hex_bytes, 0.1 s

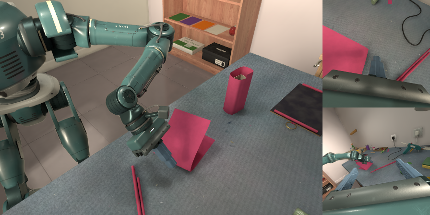R -387 344 260, 100 7 1, 0 10 -99, 110. L 9 512 363, 57 74 -36, -54 0 -84, 0. Camera 567, -2 66 75, 100 3 0

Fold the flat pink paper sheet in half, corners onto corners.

800800800800800800000800800800800800800FF6
